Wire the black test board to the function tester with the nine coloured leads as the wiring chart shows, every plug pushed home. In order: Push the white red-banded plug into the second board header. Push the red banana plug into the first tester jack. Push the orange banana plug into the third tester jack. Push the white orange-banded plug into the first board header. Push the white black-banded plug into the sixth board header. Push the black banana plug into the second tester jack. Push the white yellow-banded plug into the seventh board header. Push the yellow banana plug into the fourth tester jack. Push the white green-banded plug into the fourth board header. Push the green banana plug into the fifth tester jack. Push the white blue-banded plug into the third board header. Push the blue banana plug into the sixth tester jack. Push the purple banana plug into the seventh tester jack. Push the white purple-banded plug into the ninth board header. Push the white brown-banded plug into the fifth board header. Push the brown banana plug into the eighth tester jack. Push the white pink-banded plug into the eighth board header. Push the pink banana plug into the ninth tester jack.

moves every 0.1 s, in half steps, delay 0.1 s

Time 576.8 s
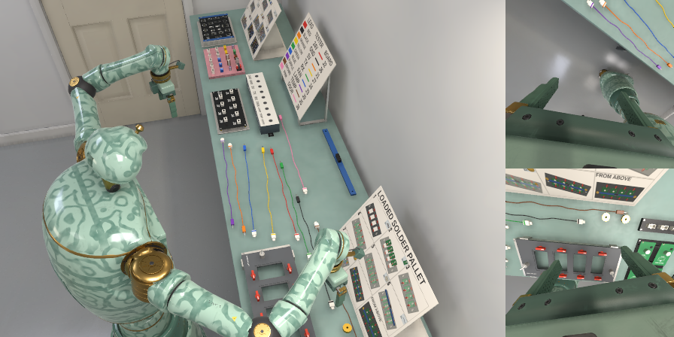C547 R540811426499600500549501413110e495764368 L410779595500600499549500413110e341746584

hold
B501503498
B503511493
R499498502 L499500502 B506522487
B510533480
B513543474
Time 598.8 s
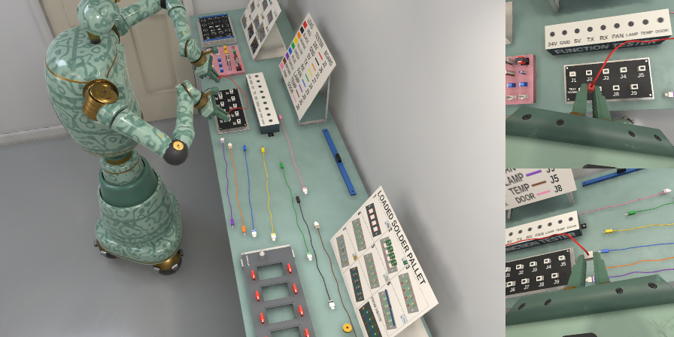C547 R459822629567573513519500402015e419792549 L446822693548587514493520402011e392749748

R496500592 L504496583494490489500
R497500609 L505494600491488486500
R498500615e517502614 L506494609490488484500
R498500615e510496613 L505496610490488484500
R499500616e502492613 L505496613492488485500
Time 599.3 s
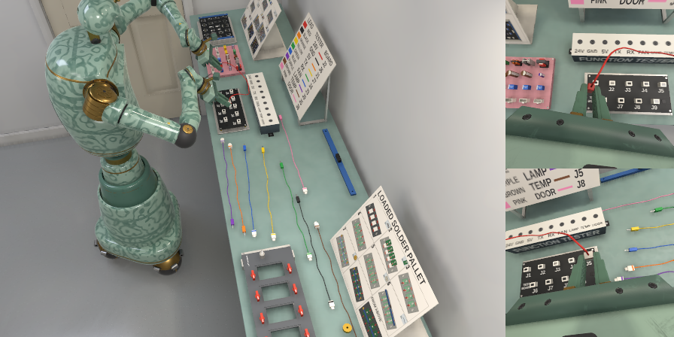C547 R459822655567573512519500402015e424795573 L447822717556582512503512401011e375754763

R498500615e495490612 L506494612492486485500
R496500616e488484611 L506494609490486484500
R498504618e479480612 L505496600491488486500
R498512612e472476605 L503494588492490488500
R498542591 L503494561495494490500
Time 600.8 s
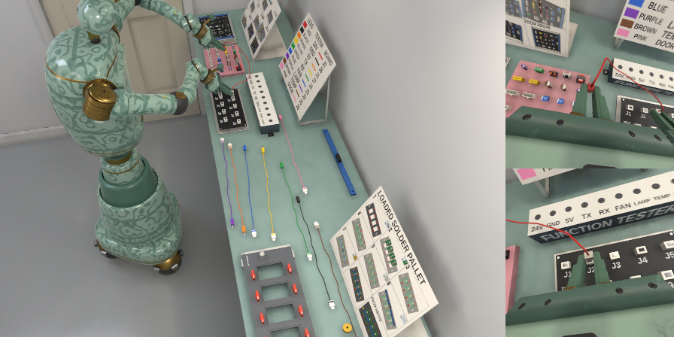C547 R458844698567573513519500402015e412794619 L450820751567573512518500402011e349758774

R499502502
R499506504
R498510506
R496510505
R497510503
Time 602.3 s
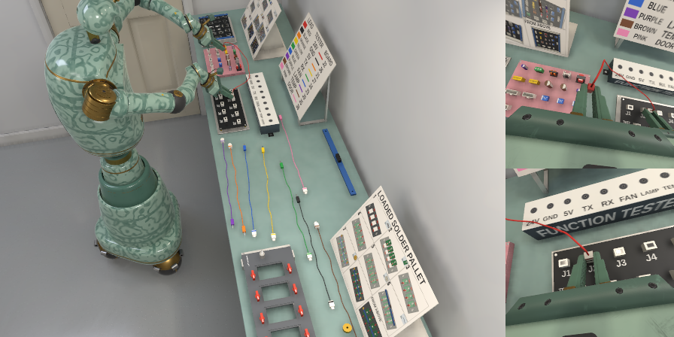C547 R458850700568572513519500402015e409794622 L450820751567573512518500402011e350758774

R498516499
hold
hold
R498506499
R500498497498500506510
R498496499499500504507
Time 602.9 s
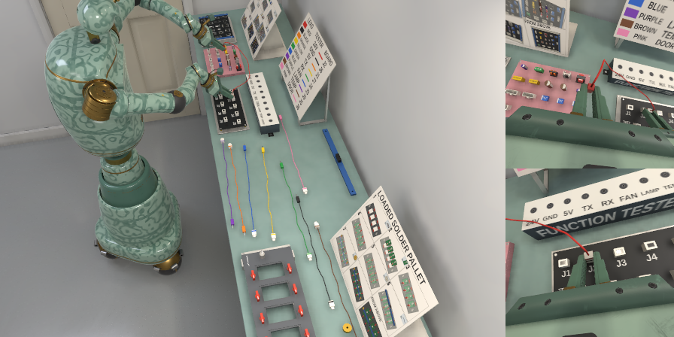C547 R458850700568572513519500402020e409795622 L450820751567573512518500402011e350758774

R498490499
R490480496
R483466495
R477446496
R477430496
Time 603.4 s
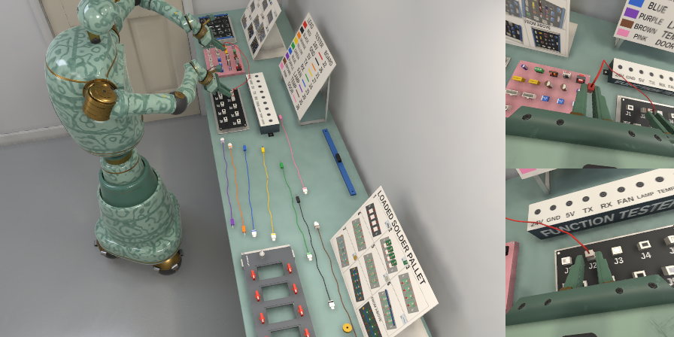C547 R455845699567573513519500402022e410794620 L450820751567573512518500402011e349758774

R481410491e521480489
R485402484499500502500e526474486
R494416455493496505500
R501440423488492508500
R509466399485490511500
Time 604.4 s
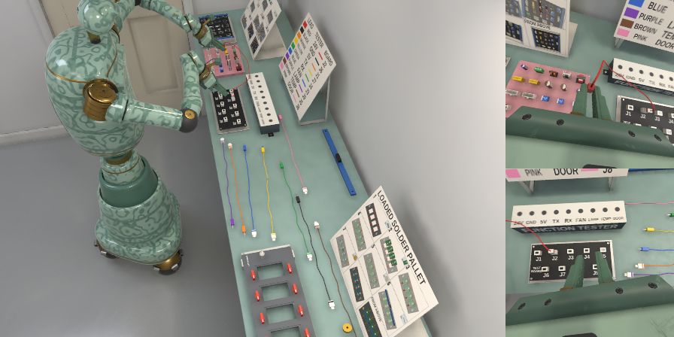C547 R455820665556582509534488407022e424793591 L450820751567573512518500402011e349758774

R512500386483486514500 L511500494
R512500386483486514500 L525500487
R512500386481488513500 L547502477
R512500386482488511500 L567502469
R514498387484488512500 L582502460e590494464
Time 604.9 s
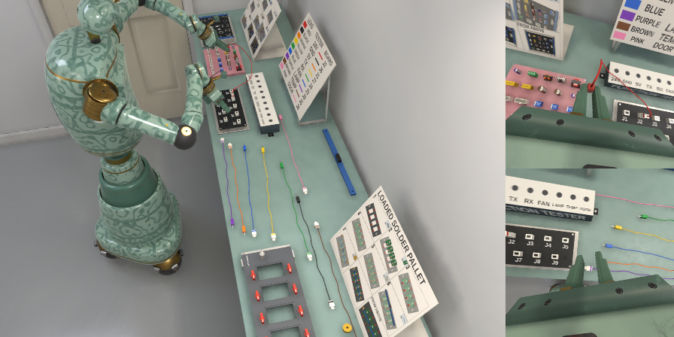C547 R458820636547588503546478414022e425790566 L457821748567573512518500402011e355758773

R512498386483488514500 L588502457
R511498387483486514500 L589500456501500498500
R511498387484486512500 L588508457
R512500386484488512500e465488427 L577528464
R512498389484488512500e465488437 L558550471
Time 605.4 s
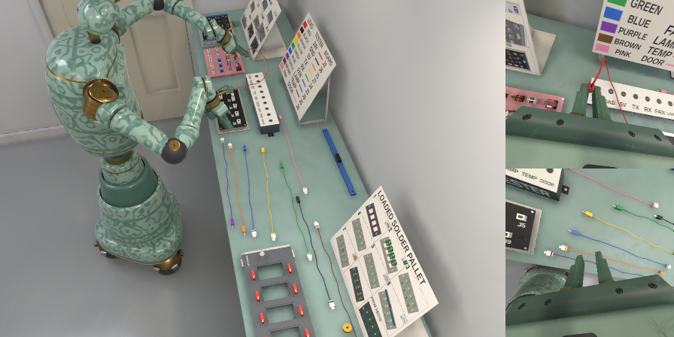C547 R462820607537593496559473424022e419785544 L480823737567573513519500402011e378758761

R512496399485488511500 L536558483
R510496413486490509500 L517550493
R504498437489494506500 L503540500
R502498462492496503500 L500530500
R500500484 L497516500
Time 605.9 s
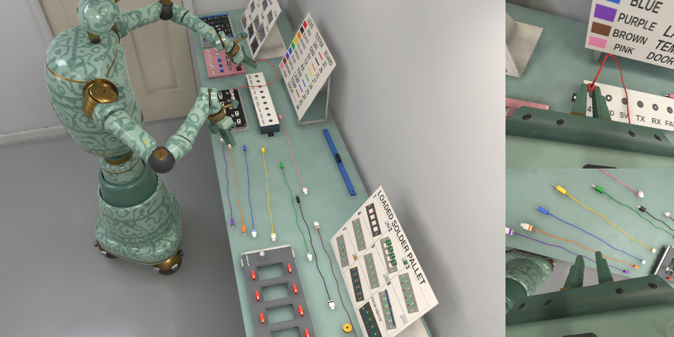C547 R465819585531594488568470433022e411782530 L487835734567573513519500402011e387766753

hold
hold
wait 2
L500500500
L500502497
L501504493
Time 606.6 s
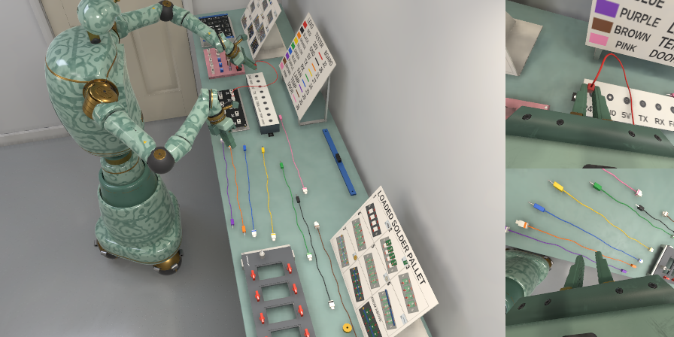C547 R465820584530594487568469434022e411781530 L487837734567573513519500402011e388767753

L501506490
L502506489
L502506489
L501504490
L501506493
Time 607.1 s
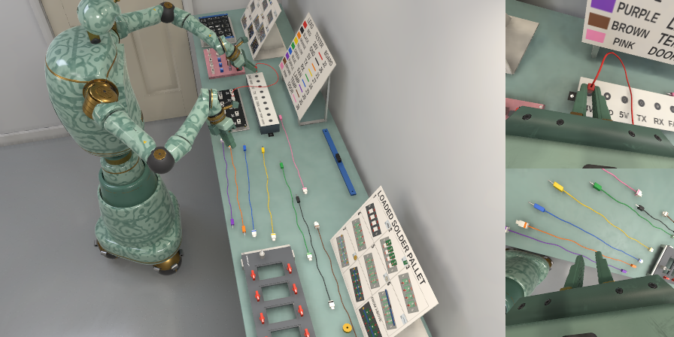C547 R465820584530594487568469434022e411781530 L487839731567573513519500402011e389769751

L501508496e505498494
L498510499
L498508499
L498510499
L500508500
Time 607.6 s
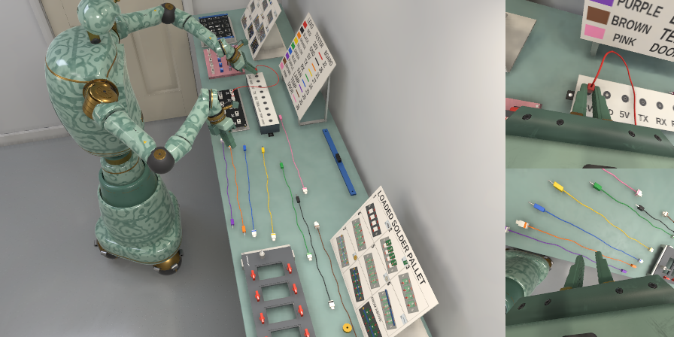C547 R465820584530594487568469434022e411781530 L487841730567573513519500402011e390769750

L500510500
L500512500
L500514500
L499516502
L499514502
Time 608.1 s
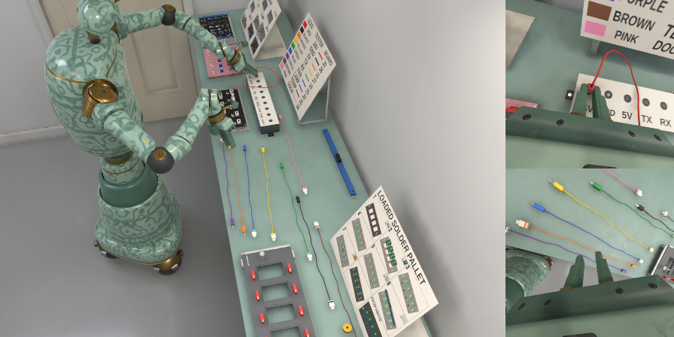C547 R465820584530594487568469434022e411781530 L488843730567573513519500402011e390771749

L499516502
L499520502500500503500
L500524500
L499524502
hold
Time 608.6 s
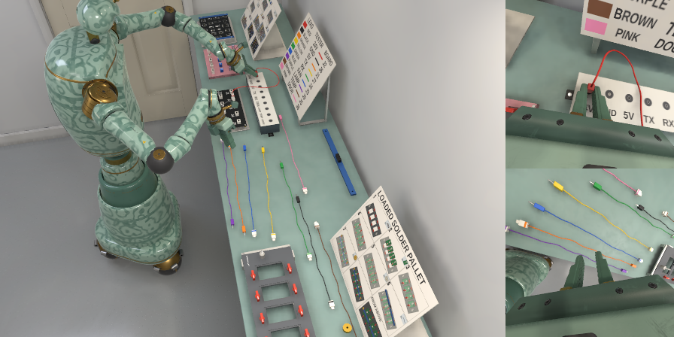C547 R464819584531594487568469434022e411781530 L488845730568572513519500402011e390772749

L497516500
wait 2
L497510500
L497504500500500503515
L498502499
hold
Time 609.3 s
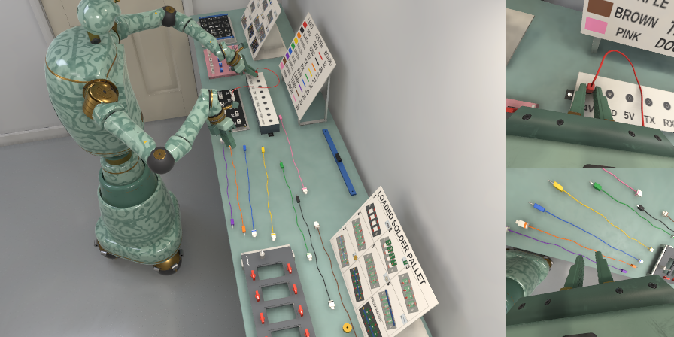C547 R465820584530594487568469434022e411781530 L488845730567573513519500402026e390772749

hold
L497496500
L490486499
L481470497
L474450496
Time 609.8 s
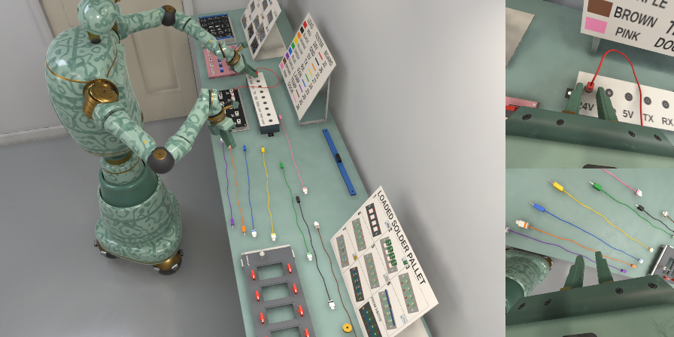C547 R465820584530594487568469434022e411781530 L486844730567573513519500402026e390772749

L474432496e481456528
L473418495500502503500
L469412496503504505500
L448430499510512516500
L425460504514520526500
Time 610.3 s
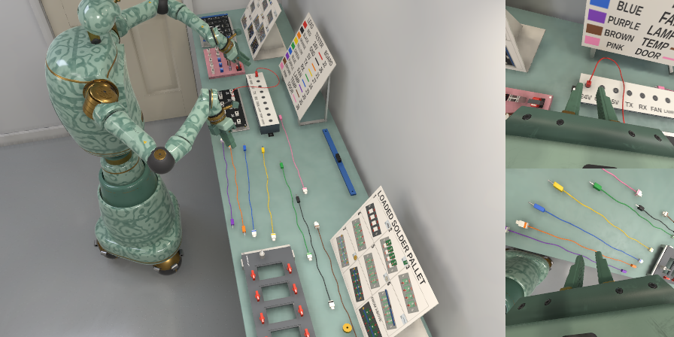C547 R465820584530594487568469434022e411782530 L479825729566574513516503401026e384761757

L414482507519526533500
L410494509522528535500e470464519
L408498508524528537500e474466514
L407498509524528537500e471468515
L410498509522528535500
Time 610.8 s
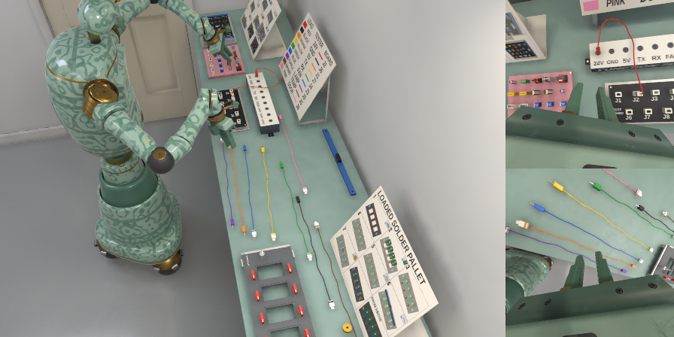C547 R465820584530594487568469434022e411782530 L456821731545588515489522403026e375751763

L416498508521526534500
L427500508517522529500
L444498507514516523500
L462498504510512516500
L476498503506506511500
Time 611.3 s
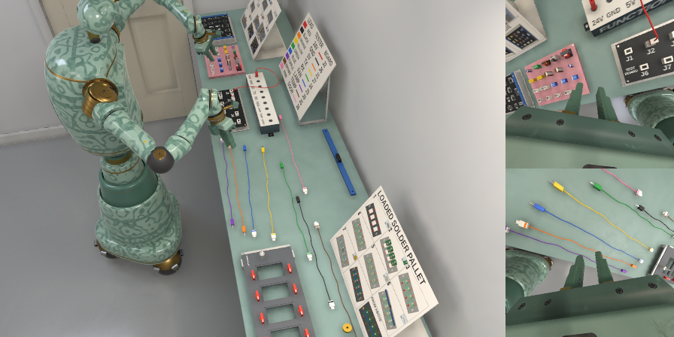C547 R465820584530594487568469434022e411781530 L438820733527594522464531412026e369746766

L489500504503502505500
hold
hold
L498498499
hold
B499496500
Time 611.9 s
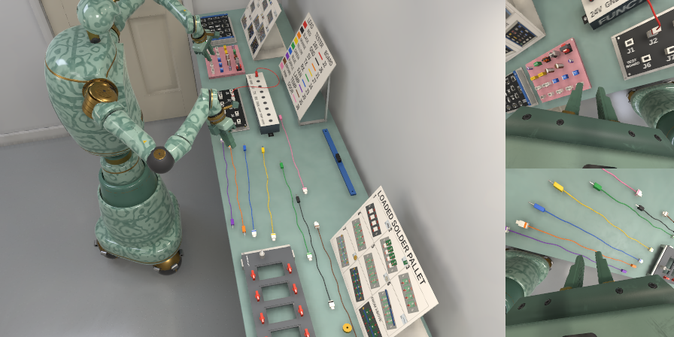C547 R465820584530594487568469434022e411781530 L436820734525594523461532413026e369746766

L500500500 B499490499
B498482499
B497475499
B495467498
B494461497
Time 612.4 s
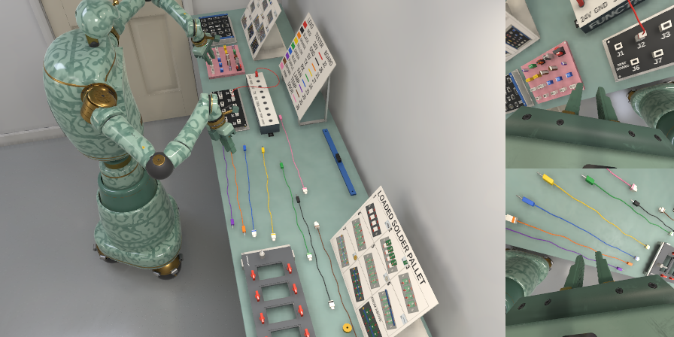C547 R465820575530594487568469434022e411781523 L437820725525594523461531413026e369746759

B494456497
B494451497
B493448497
B492444497
B492443497
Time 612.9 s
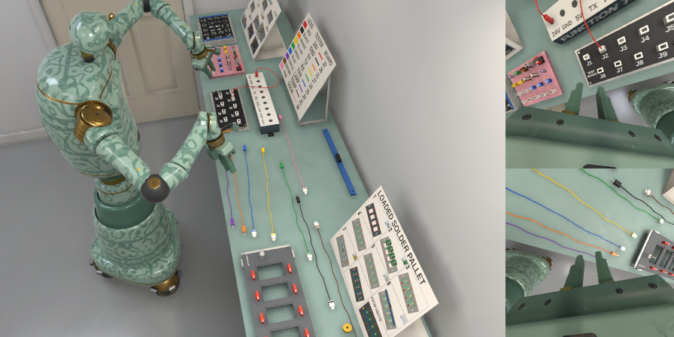C547 R466820549530594487567469433022e411781498 L439820699525594523460531414026e372746735

B492442497
B493444497
B493445497
B493448497
B493452497
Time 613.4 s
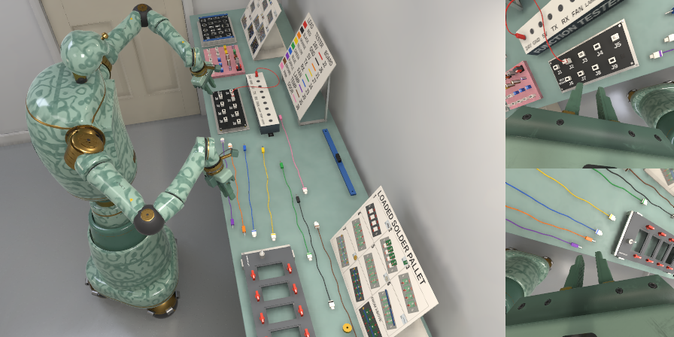C547 R466820517530594487567469432022e411781467 L441820668525594523459532414026e374746705

B494456497
B495463497
B496469498
B497476499
B498483499
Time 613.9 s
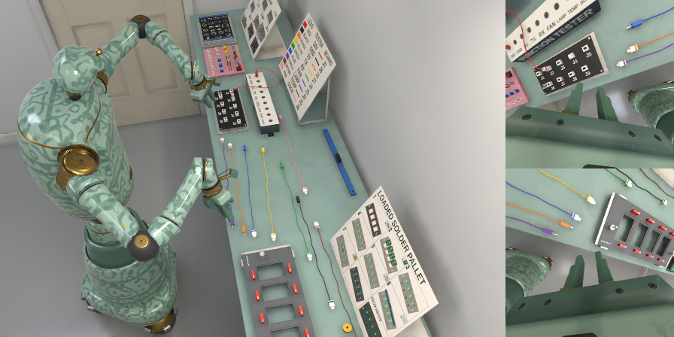C547 R466820496530594486566469431022e410781445 L442820647525594523458532415026e376746683

R499498502500500500500 B499491499
hold
hold
hold
hold
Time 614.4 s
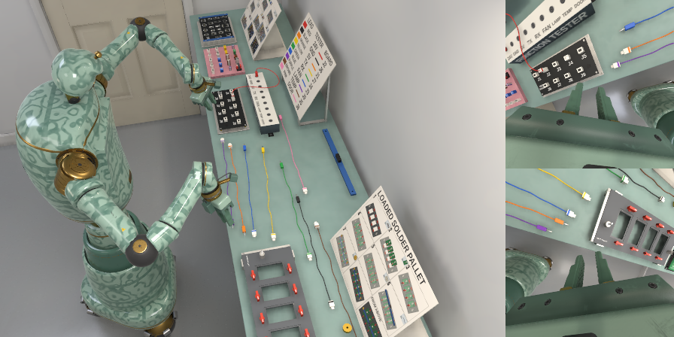C547 R466819493530594486566469431022e410781440 L442820644525594522458531415026e377746678

hold
R500504506497498503500
R501508511493494505500
R504516517486488509500
R506524524481482513500
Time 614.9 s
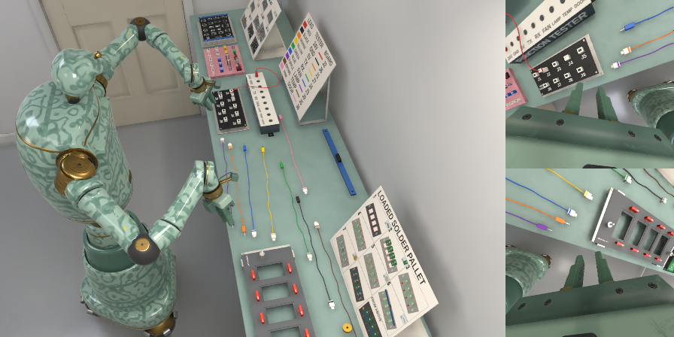C547 R466821494528595484569469434022e411782442 L442820644526594522458532415026e377746678

R508532533476478519500
R508538539470474522500
R511540542467472522500
R511542542466470524500
R511542545468470525500e539502590
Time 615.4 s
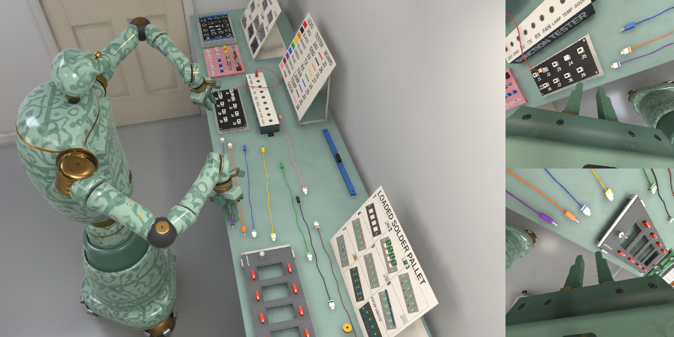C547 R469830503517592466586469460022e421784457 L442820644525594522458532415026e377746678

R511540545468470525500e534490591
R511540545466468524500e528492596
R513540543467468522500e518508601
R513544540469470523500
R512546535469472523500
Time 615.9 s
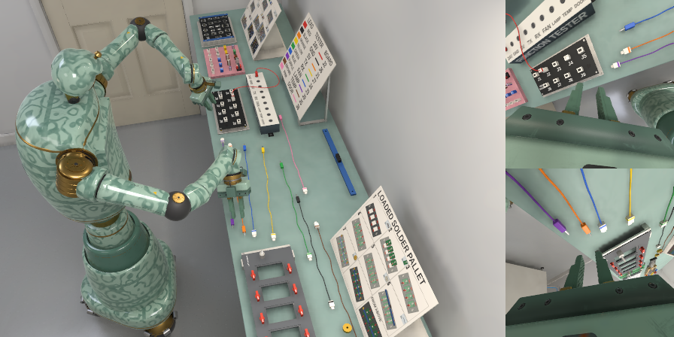C547 R472841514510581442598483493022e429784482 L442820644525594522458532415026e377746678

R509542526472474520500
R505538518478478516500
R502526510485484511500
R500518506489488506500
R500508503
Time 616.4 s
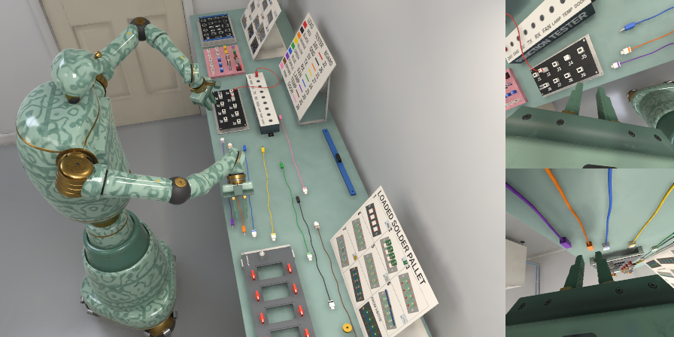C547 R474851520510569428599500514022e426791503 L442820644525594522458532415026e377746678

hold
hold
hold
R500502497
R500504494
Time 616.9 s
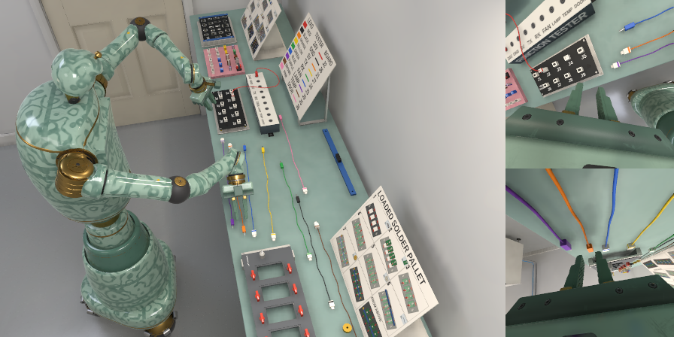C547 R474851520511568428599500515022e425791505 L442820644526594522458532415026e377746678

R502506491
R502506491
R501506490
R501506490
R501506490
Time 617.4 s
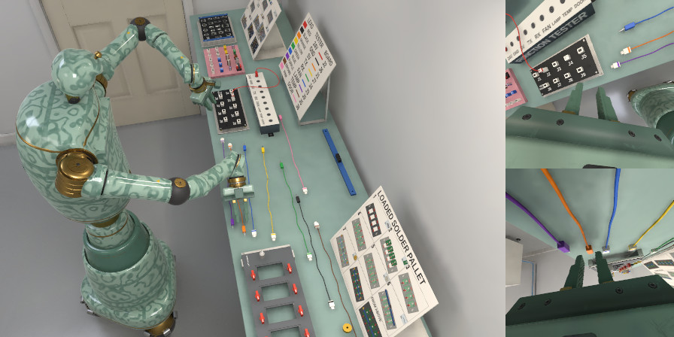C547 R475853518511568428599500515022e425792504 L442820644525594522458532415026e377746678

R501506490
R501506490
R501506490
R502506491
R502506491
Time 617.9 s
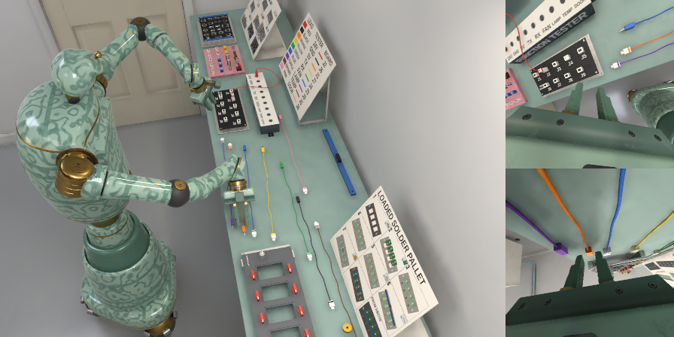C547 R475855515511568428599500515022e425793503 L442820644525594522458532415026e377746678

R501506493
R499508492
R500508494
R501510496
R500510497
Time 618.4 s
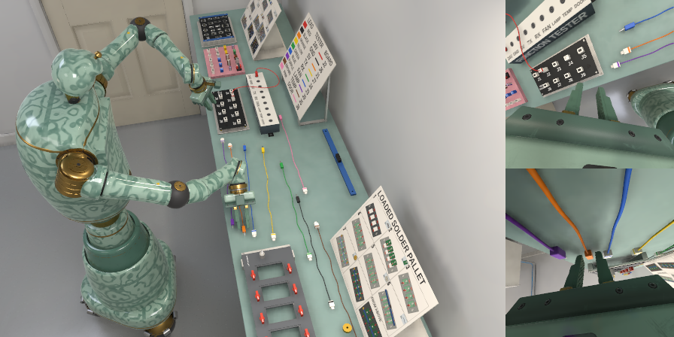C547 R476857514511568428599500515022e424794502 L442820644525594522458532415026e377746678

R498510499
R498510499
R498500499
hold
hold
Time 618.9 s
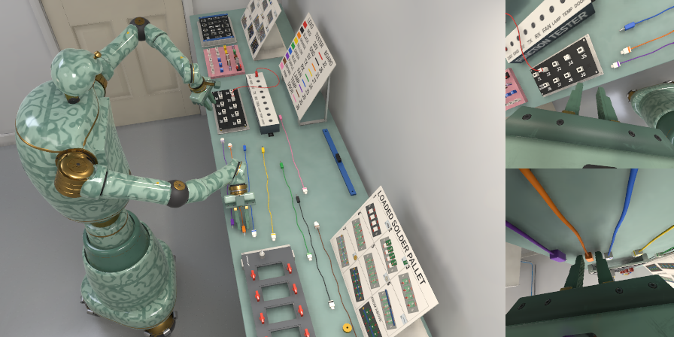C547 R476858513511568428599500515022e424794503 L442820644526594522458532415026e377746678

hold
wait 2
R498498499
R498498499502500501478
R500498500
R500498500
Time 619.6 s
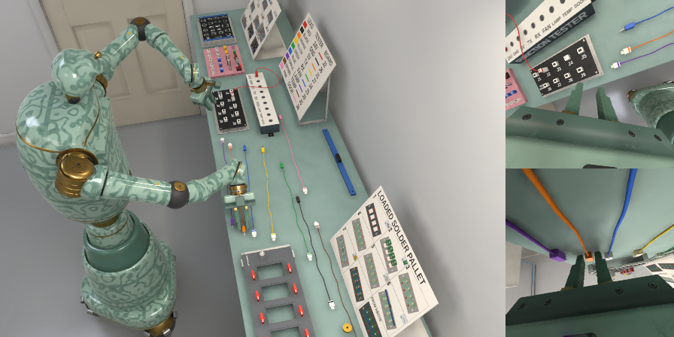C547 R476858513511568428599500515011e424794502 L442820644525594522458532415026e377746678

hold
hold
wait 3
R497498500
hold
hold
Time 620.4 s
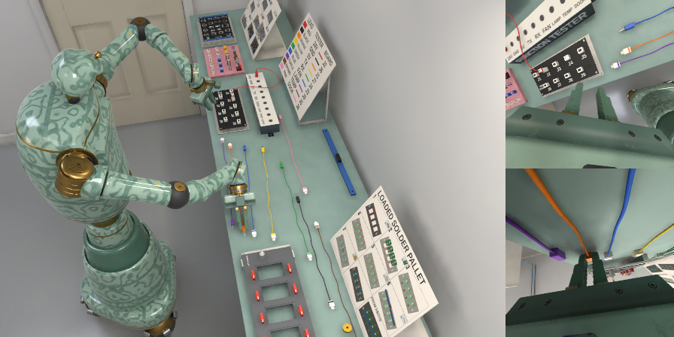C547 R475858513511569428599500515011e424794502 L442820644525594522458532415026e377746678

hold
R496490502504504495500
R493480505509508492500
R490466505517514486500
R485460508524522481500
R484464512530528478500 L501504496503502503500
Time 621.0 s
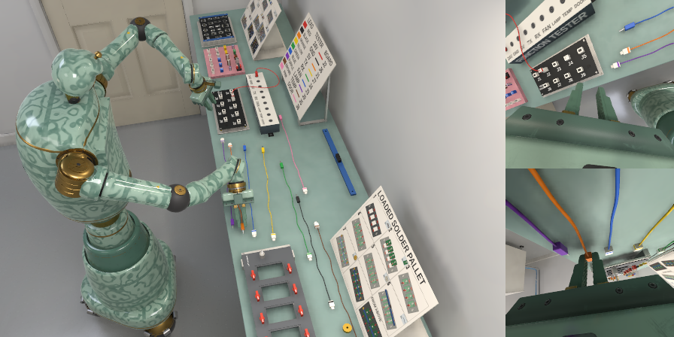C547 R474854514511573432599494510011e426793496 L442820644525594522458531415026e377746678

R483474517534532476500 L504508490505506507500
R483480520537534473500 L509518481509512514500
R483480520538534472500 L514526472514516520500
R484480521538532472500 L520534465520522526500
R484480521539532473500 L523538459522528530500
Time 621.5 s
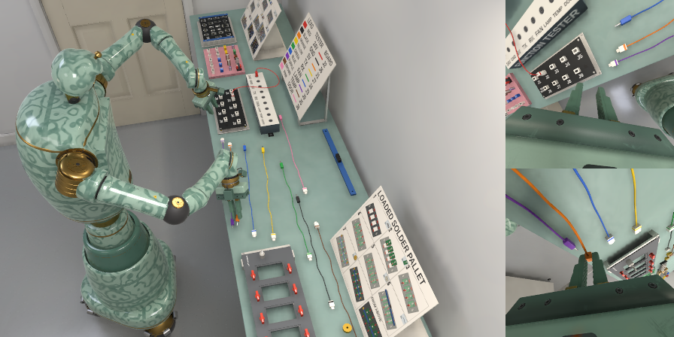C547 R470847519514587454594473478011e427789481 L444824640519595527449533420026e384746673

R486480522538532475500 L524542457523530531500
R487478521537532473500 L524542457525530532500
R487476521537532473500 L525544456526530534500
R486476519537532473500 L527542454525530532500
R486476519537532473500 L528542456525530532500
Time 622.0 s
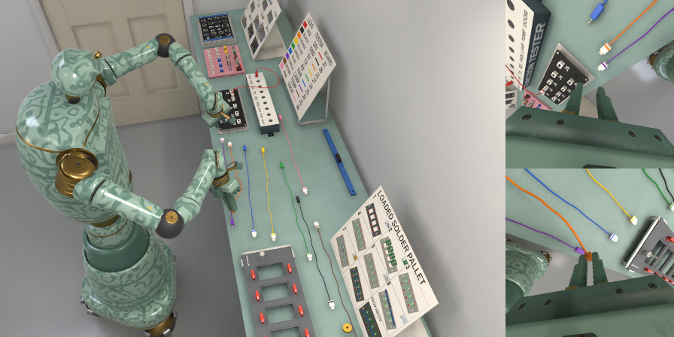C547 R466841524527594479574466442011e423790468 L451835629501590544422528444026e405751651

R489476519538532472500 L527540460525530532500
R489476519537530473500 L524544463525528532500
R489476519535530475500 L522546466525528532500
R490478515530526478500 L517542475522526527500
R491482513524520481500 L512536484518522521500e493572432
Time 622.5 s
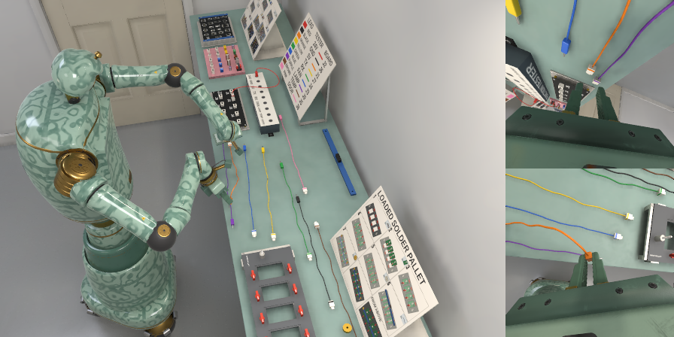C547 R463835529546589499546476415011e418793460 L458847618489576564405510472026e414767623

R493488508516512488500 L508526491512516513500
R496494505508508494500 L505518497508510509500
R499496502503504497500
L500502500503502500500
hold
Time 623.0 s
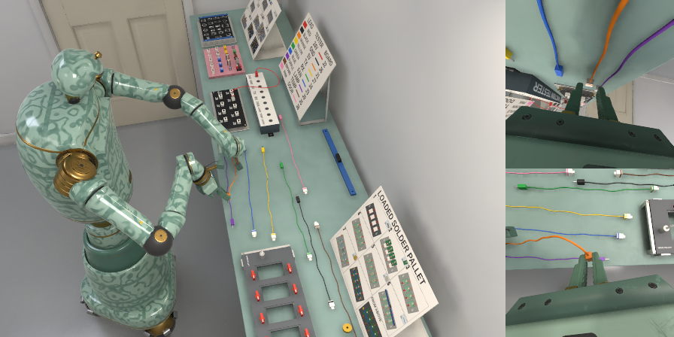C547 R462832531554584505534484407011e416795458 L460853615488568572401499484026e413779610

hold
hold
L498504514
L495508527
L492512533
